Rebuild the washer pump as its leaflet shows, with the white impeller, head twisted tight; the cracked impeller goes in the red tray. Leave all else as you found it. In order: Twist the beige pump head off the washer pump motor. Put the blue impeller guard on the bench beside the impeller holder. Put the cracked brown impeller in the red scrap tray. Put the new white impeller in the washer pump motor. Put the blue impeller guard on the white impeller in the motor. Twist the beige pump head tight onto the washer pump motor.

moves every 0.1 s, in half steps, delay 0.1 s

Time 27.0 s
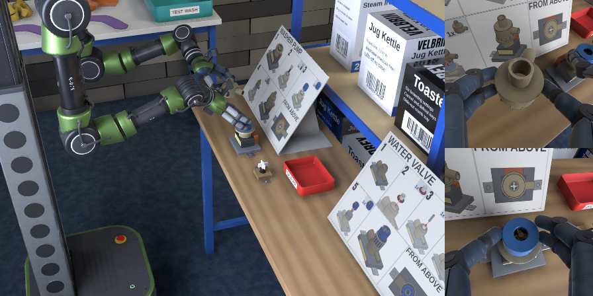C535 R514736628580560500514483402041t500471645i512528646m488530647e394714575 L501729668577559476470500405048t500533644i512468646m488468646e380713684

Rt500508498i500494499m500490498
Ri500495499
Rm500489498
Rt500508499
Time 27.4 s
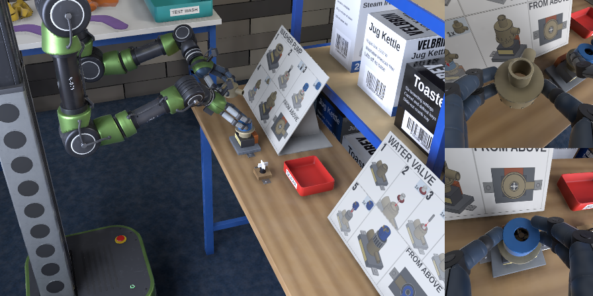C535 R514736628580560500514483402036t500473644i512522645m488530646e394714575 L501729668577559476470500405048t500533644i512468646m488468646e380713684

hold
R498490500i500499500m500488498
R498476500
R499462492
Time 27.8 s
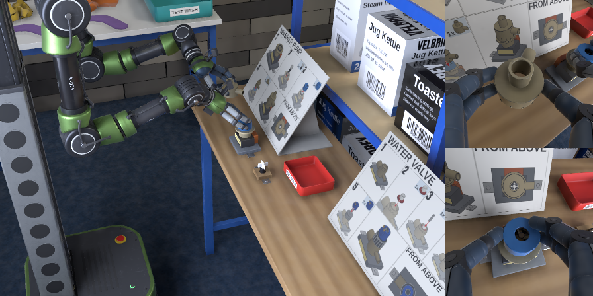C535 R514736628580560500514483402034t500474645i512520645m488530647e394714575 L501729668577559476470500405048t500533644i512468646m488468646e380713684

R501454480498498500500
R505460452498494500500
R514472417500490500500
R518486389500486500500
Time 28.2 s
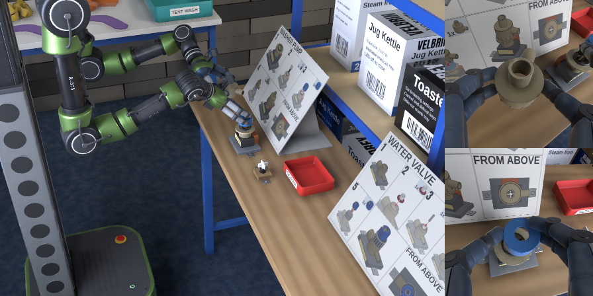C535 R514729625580560501515482403034t500474645i512520645m488530647e395714575 L501729668577559475470500405048t500533644i512468646m488468646e380713684

R521498373500484500500
R521504367500482498500
R521512367500482498500
R521520367500480500500
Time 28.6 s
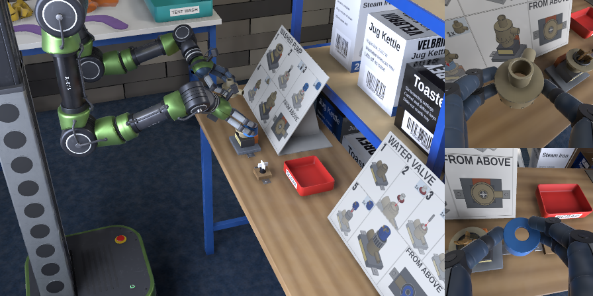C535 R518728606579560509524482404034t500474645i512520645m488530647e395714576 L501729668577559475470500405048t500533644i512468646m488468646e380713684

R521526369500480500500
R521536371498480500500
R519546375498480500500
R518560387498482500500
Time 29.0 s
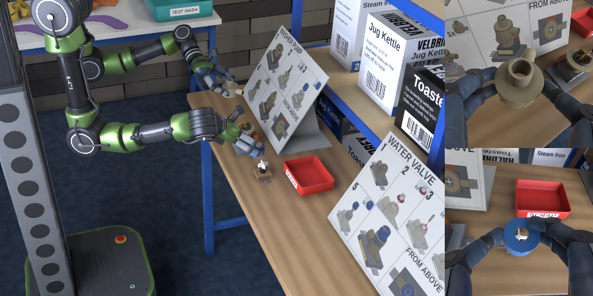C535 R522733584578560518535483408034t500474645i512520645m488530647e402714576 L501729668577559475470500405048t500533644i512468646m488468646e380713684

R515572405500484500500
R509578430500488502500
R505572458500492502500
R501558480
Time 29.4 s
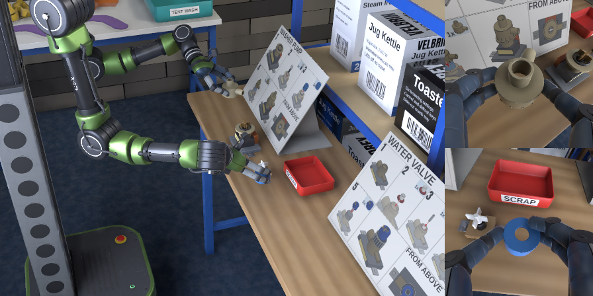C535 R525744567576560526544483412034t500474645i512520645m488530647e411713571 L501729668577559476470500405048t500533644i512468646m488468646e380713684

R499544492498498500500
R498528498t500504499m500494499
R498514500t500501500m500499500
R498504502t500498500i500502500m500501500
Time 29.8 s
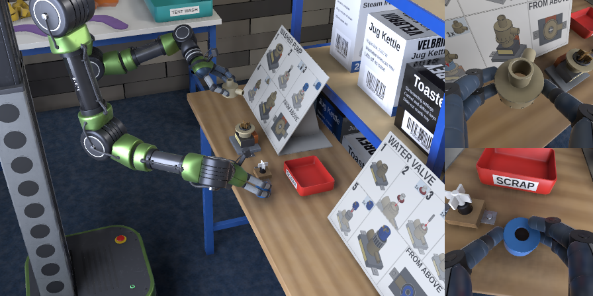C535 R525753564575560528546482413034t500474645i512520645m488530647e413713570 L501729668577559476470500405048t500533644i512468646m488468646e380713684

Rt500497500i500503500m500502500
Rt500496500i500505500m500503500
Rt500492500i500512501m500508500 Lt500469491i500528490
Rt500492500i500512501m500506499
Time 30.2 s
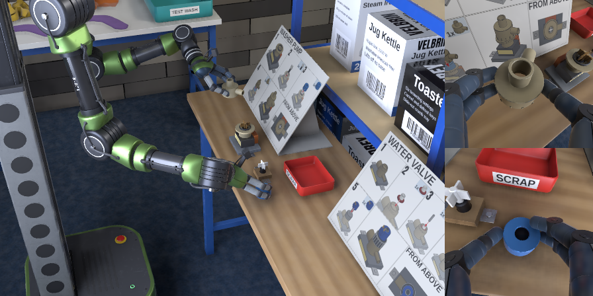C535 R525754564575560528546482413039t500471645i512522645m488533647e413713570 L501729668577559476470500405048t500533644i512468646m488468646e380713684

Ri500510501m500502499
Ri500506501
Rm500498500
hold
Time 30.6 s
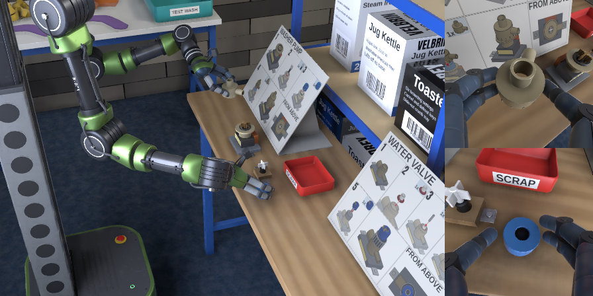C535 R525754564575560528546482413055t500464645i512534646m488537646e413713570 L501729668577559476470500405048t500534645i512469646m488469646e380713684

hold
R498472500
R498446504500502502500t500504500i500496500m500496500
R494418526499510512500t500512500i500488500m500488500
R490408551496518524500i500488500m500488500
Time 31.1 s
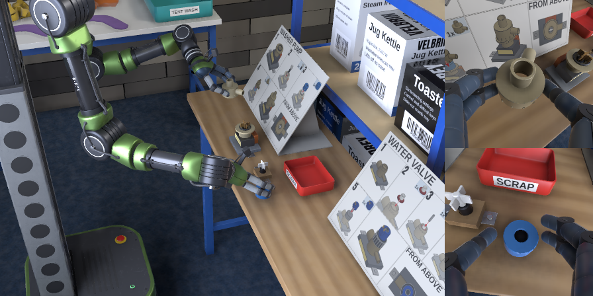C535 R525750564575560527546482413054t500464645i512535647m488536646e413713570 L501729668577559476470500405048t500534645i512469646m488469646e380713684

R486414579496524532500t500511500i500489500m500488500
R485430597493528536500t500503499i500497499m500498499
R485448603495528538500t500502500i500497500m500498500
R485460603495530540500t500502500m500498500
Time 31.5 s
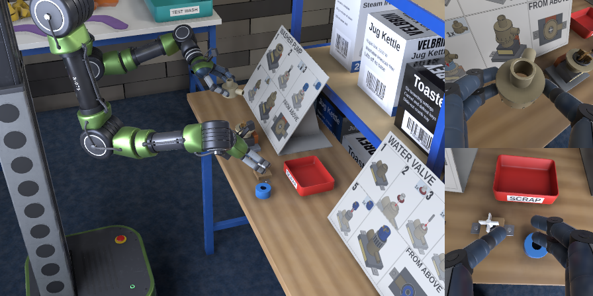C535 R523737575567572517538486408030t500476645i512523647m488523646e412713573 L501729668577559476470500405048t500534645i512469646m488469646e380713684

R485470601495530540500t500505499i500495499m500495499
R485476601495530540500t500500501i500499500m500499500
R485480601495528540500t500503499i500497499m500497499
R485484603495528540500t500498501i500501501m500502501
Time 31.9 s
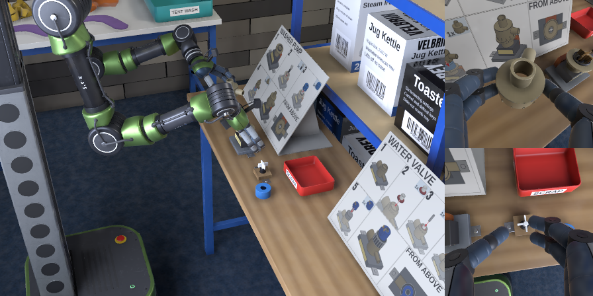C535 R521732592550586504524490403024t500479645i512520646m488521646e416713576 L501729668577559476470500405048t500534645i512469646m488469646e380713684

R484488607495530540500t500500501m500500501
R484492611495530538500t500499501
R484498615495528538500
R482504615495526536500
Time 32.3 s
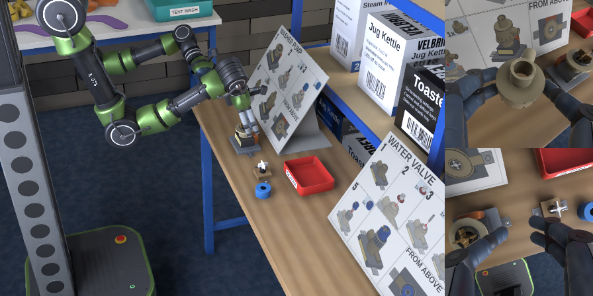C535 R518730609529596494509491401026t500478646i512521647m488521647e426710582 L501729668577559476470500405048t500534645i512469646m488469646e380713684

R485516593496520528500
R488526563497512518500
R492532531499506508500
R495530512
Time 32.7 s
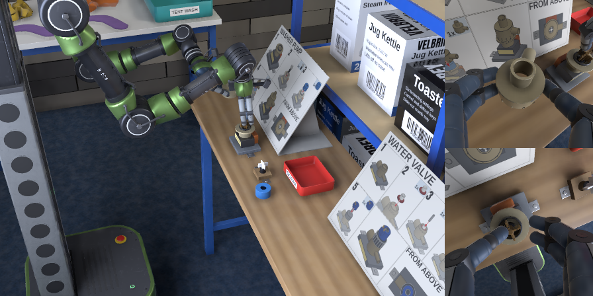C535 R516733626511599488499488401026t500478646i512521647m488521647e433707589 L501729668577559476470500405048t500534645i512469646m488469646e379713684

R498522502
hold
hold
hold
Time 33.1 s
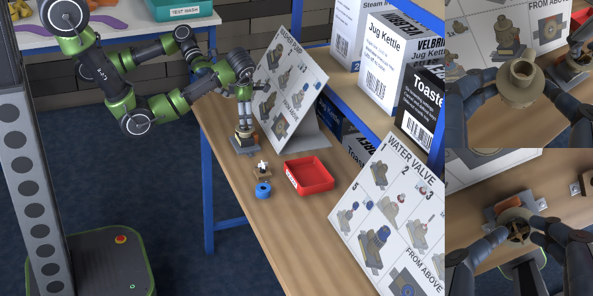C535 R515737627509599488498488401026t500478646i512521647m488521647e432707589 L501728668577559476470500405048t500534645i512469646m488469646e379713684

hold
R498498500500498500500
R500498500t500505500i500495500m500495500
R500498500500498500500i500494500
R500498500500498500500t500506500m500494500
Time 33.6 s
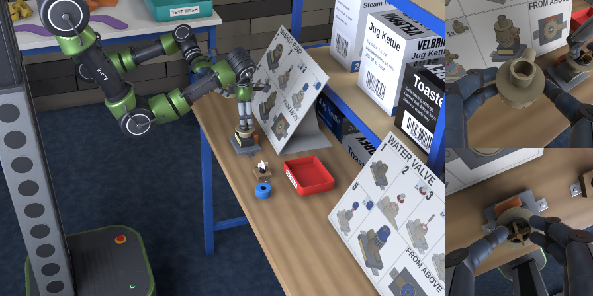C535 R515737627509599488498488401024t500479646i512520647m488520647e432707589 L501729668577559476470500405048t500534645i512469646m488469646e379713684

Rt500501500i500494500m500494500
Ri500494500m500494500
Ri500494500m500494500
Ri500494500m500494500
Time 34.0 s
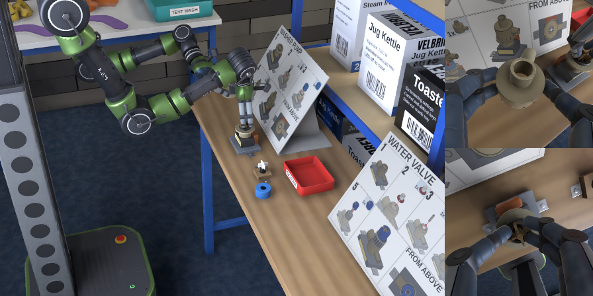C535 R516737627509599488499488401014t500482646i512513647m488513647e433707589 L501729668577559476470500405048t500534645i512469646m488469646e379713684

Ri500494500m500494500
Ri500494500m500494500
Rt500507498i500496498m500495498
Rt500508497m500496497
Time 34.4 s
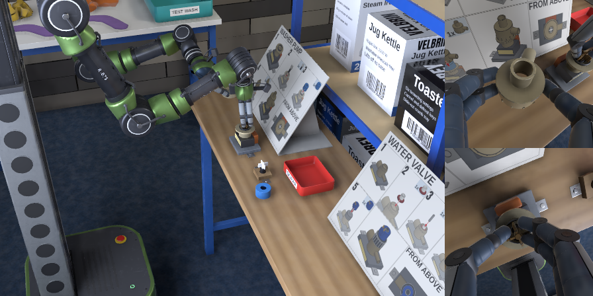C535 R516737627509599488499488401009t500481646i512506647m488509648e433707589 L501729668577559476470500405048t500534645i512469646m488469646e379713684

Rt500509497i500497498m500494497
hold
Rt500505499
Rt500505499i500498499m500493497
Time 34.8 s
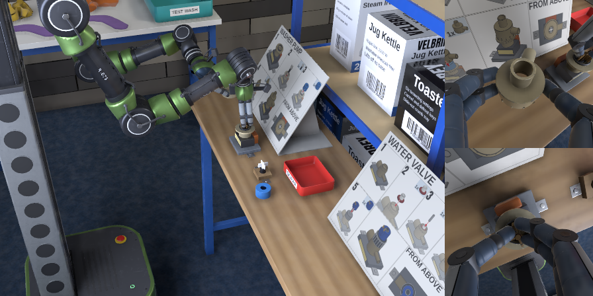C535 R516737627509599488499488401001t500487644i512503645m488508647e433707589 L501729668577559476470500405048t500534645i512469646m488469646e379713684

Rt500506498i500498499m500492496 Lt500467489i500526491
Rt500507498i500497499m500490496
Rt500507497i500496498
Rt500508497m500489496
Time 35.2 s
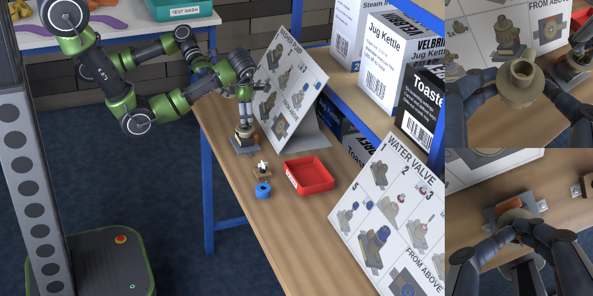C535 R516737627509599488499488401000t500488644i512502645m488508647e433707589 L501729668577559476470500405048t500534645i512469646m488469646e379713684

R498488500t500509496i500495498m500488495
R498474500t500510496
R498452500i500494497m500487494
R500434498t500511495
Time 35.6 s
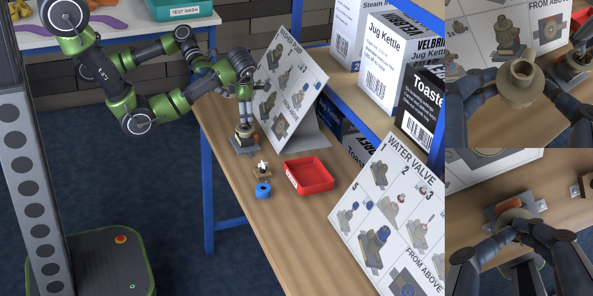C535 R516735627509599488499488401000t500488644i512502645m488508647e433707589 L501729668577559476470500405048t500534645i512469646m488469646e379713684

R515434481500506500500t500512495i500493497m500486494
R546448451500514500500
R574468423500522500500t500513494i500492496m500485493
R589486406500528500500
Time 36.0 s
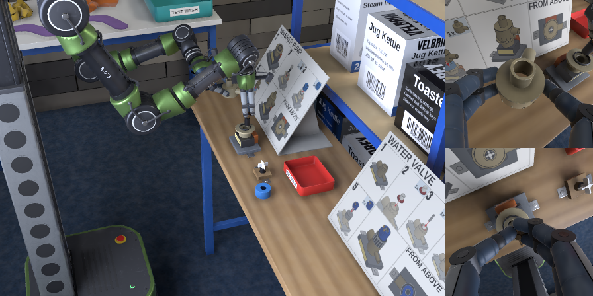C535 R518726625509599488496489401000t500488644i512501645m488507647e438705589 L501729668577559475470500405048t500534645i512469646m488469646e379713684

R595496398500534500500t500515493i500491495m500484492
R598502397500538500500
R598508397500540498500t500516492i500490495m500482491
R595514398498540498500
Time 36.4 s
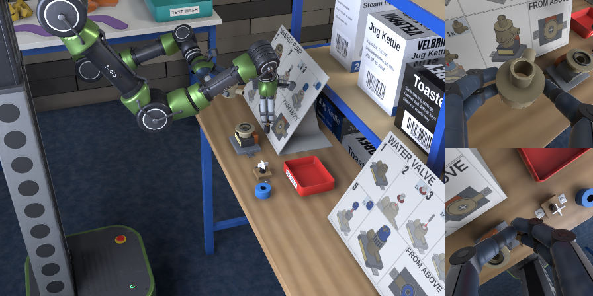C535 R534724608506599487478489403000t500489644i512501644m488507647e448700585 L501729668577559476470500405048t500534645i512469646m488469646e379713684

R593522402498536498500t500518491i500489494m500481490
R589532408498532498500
R574540423500526498500t500519491i500488494m500480490
R550546445500520498500
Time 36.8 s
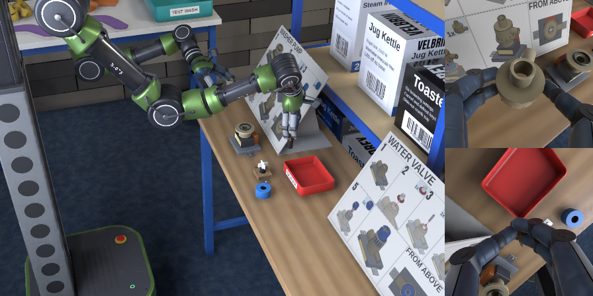C535 R551728592503599486458488410000t500489644i512501644m488507647e458693580 L501729668577559476470500405048t500534645i512469646m488469646e379713684

R528540468t500520490i500487493m500479489
R511524487498506498500t500521489i500486492m500478488 L496498502
hold
Rt500522488i500485491m500477487
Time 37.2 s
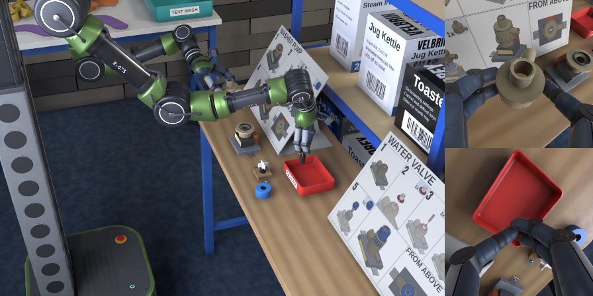C535 R558735584502599485450488414000t500489644i512501644m488507647e462690577 L501729668577559476470500405048t500534645i512469646m488469646e379713684

hold
Rt500523487i500484491m500476487
hold
R496498500t500524486i500483490m500475486
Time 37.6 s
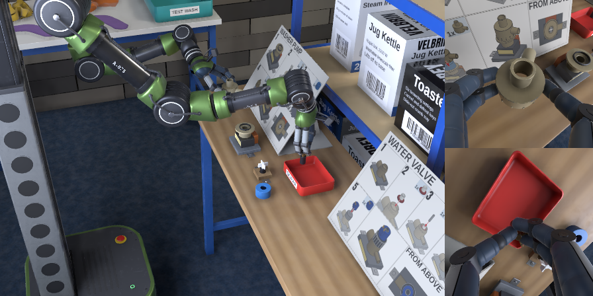C535 R558735584502599485450488414000t500489643i512501644m488507647e462690577 L501729668577559476470500405048t500534645i512469646m488469646e379713684

R496510500
R496530500t500525485i500482489m500474485
R498546502
R498548502
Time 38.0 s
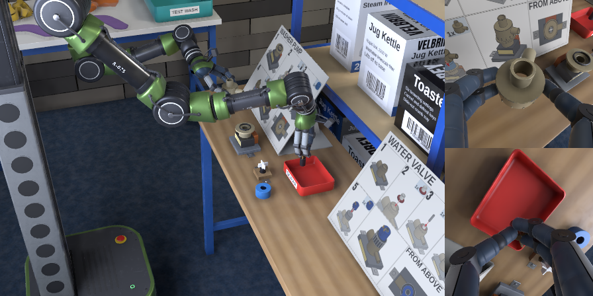C535 R558738584502599485450488414000t500490643i512501644m488507647e461690577 L501729668577559476470500405048t500534645i512469646m488469646e379713684

R498542502
R496532500
R496520500t500513493i500490495m500486493
Rt500499500i500499500m500499500
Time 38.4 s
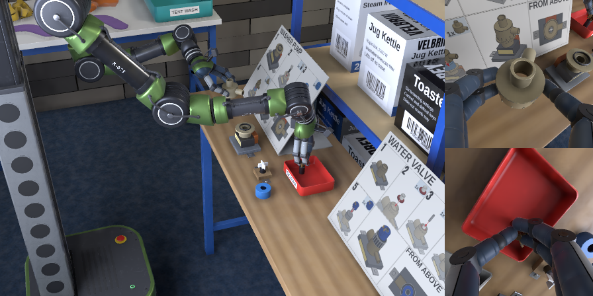C535 R558745584502599485450488414000t500490643i512501644m488507647e461691577 L501729668577559476470500405048t500534645i512469646m488469646e379713684

R498502500t500499500i500501500m500501500
Rt500498500i500503500m500503500
Rt500498500i500504500m500504500
Rt500492500i500514500m500511499
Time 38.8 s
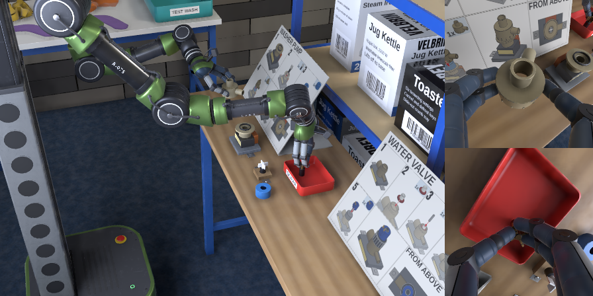C535 R558746584502599485450488414002t500487644i512503644m488509647e461691577 L501729668577559476470500405048t500534645i512469646m488469646e379713684

Rt500489501i500515501m500512499
Rt500492502i500513502m500509500
Rt500498501m500503500
Rt500502501
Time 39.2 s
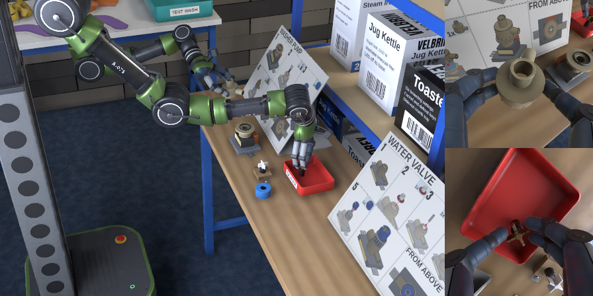C535 R558746584502599485450488414024t500477645i512517646m488520646e461691577 L501729668577559476470500405048t500534645i512469646m488469646e379713684

hold
Ri500501500
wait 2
R496476502t500499500i500502500m500501500
R490456501500504500500
R462450505500514498500
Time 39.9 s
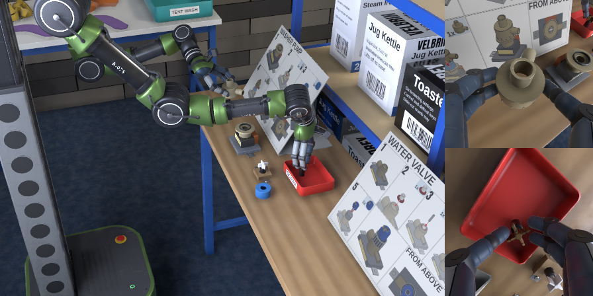C535 R558746584502599485450488414023t500479646i512519646m488520646e461691577 L501729668577559476470500405048t500534645i512469646m488469646e379713684

R427462509498526498500t500499500
R401476513498536500500
R389488514496542500500
R389496514496544500500
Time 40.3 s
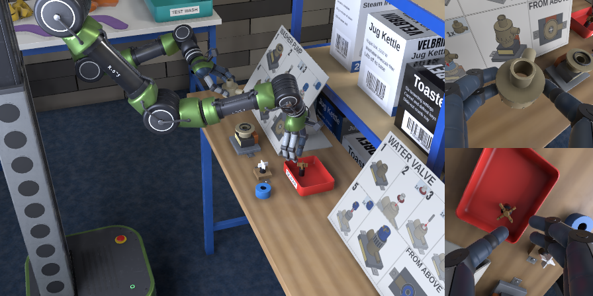C535 R549739585502599484440488421025t500478646i512521646m488521646e452698578 L501729668577559476470500405048t500534645i512469646m488469646e379713684

R393506514496544500500
R409514512496536500500
R429518509498526500500
R458514505498514502500
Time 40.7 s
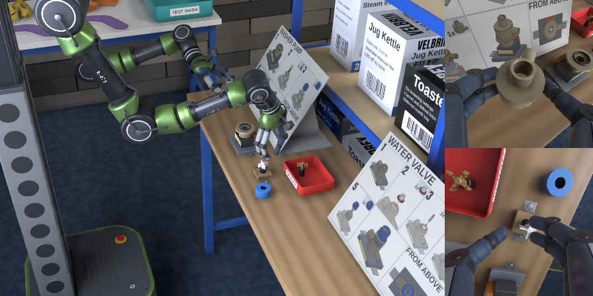C535 R531740588498598482422488438026t500478646i512521646m488521646e436707580 L501729668577559476470500405048t500534645i512469646m488469646e379713684

hold
R494502502
R496500500500502500500
hold
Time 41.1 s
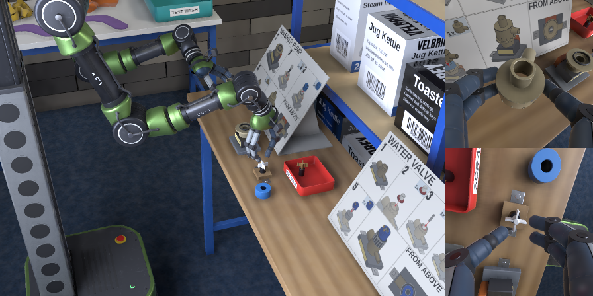C535 R526741588496598482419487443026t500478646i512521646m488521646e431709580 L501729668577559476470500405048t500534645i512469646m488469646e379713684

hold
R498498500
R498506500
R500522500
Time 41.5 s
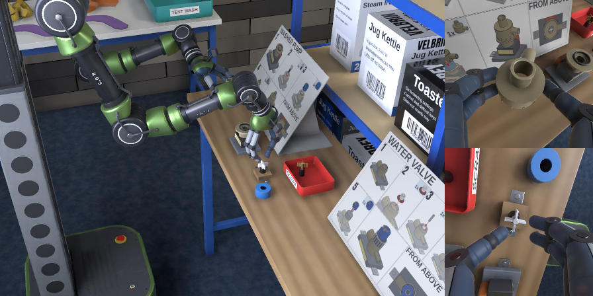C535 R526741588496598482418487444026t500478646i512521646m488521646e431709580 L501729668577559476470500405048t500534645i512469646m488469646e379713684

R500532498
R498534498
R498526500
hold
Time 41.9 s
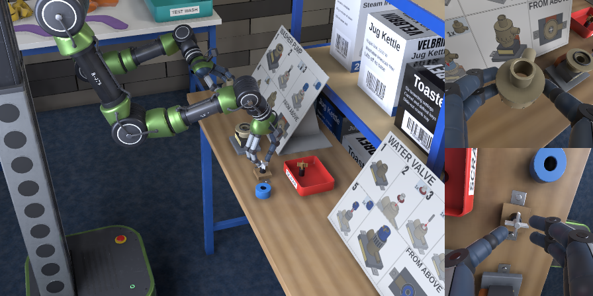C535 R526746588496598482418487444026t500478646i512521646m488521646e430709580 L501729668577559476470500405048t500534645i512469646m488469646e379713684

hold
hold
R498498500t500505500i500495500m500495500
hold
Rt500505500
